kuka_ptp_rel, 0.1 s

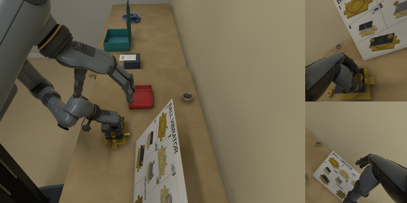R joints 75 73 -30 112 -101 101 -129, 483 -150 474, 0 0 -100, 100 0 0, 96, tips 17 -13 122, 29 106 123, 6 107 125, -18 107 121. L joints 6 18 -51 116 -18 -92 70, 451 58 68, 0 -2 -100, -95 -30 1, 22, tips 16 -25 124, 25 -65 124, 6 -63 123, -13 -42 56. Torso joints 754. Base. Camera 553 -529 778, 9 73 -68, 99 -12 -1

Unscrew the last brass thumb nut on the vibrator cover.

L: PTP_REL {A1 0.10, A2 3.64, A3 0.50, A4 2.16, A5 4.83, A6 4.93, A7 -6.33}
L: GRIP(23.7)
L: SET_index({index_x 0.0, index_y -1.3, index_z 0.0})
L: SET_middle({middle_x 0.0, middle_y -1.8, middle_z -0.1})
